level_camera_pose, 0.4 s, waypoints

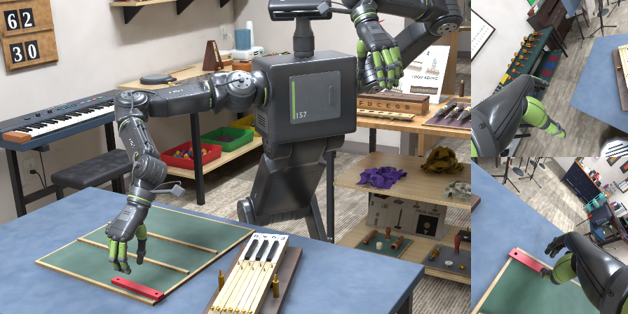R -278 674 1273, 0 100 0, -57 0 -82, 31, tips 15 24 124, 23 70 125, 6 70 126, -10 40 66, -22 39 60. L 313 305 1449, 0 100 0, -31 0 95, 96, tips 15 12 123, 21 -106 124, 4 -106 125, -13 -107 122, -28 -104 102. Base. Camera 1556, -2 32 95, 100 5 0
R431669568500600500443500418031t500500500i500500500m500500500r500500500l500500500 L578576612500600500469500595096t500500500i500500500m500500500r500500500l500500500 B500500500

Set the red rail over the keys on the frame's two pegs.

R431682568498600501440500420031
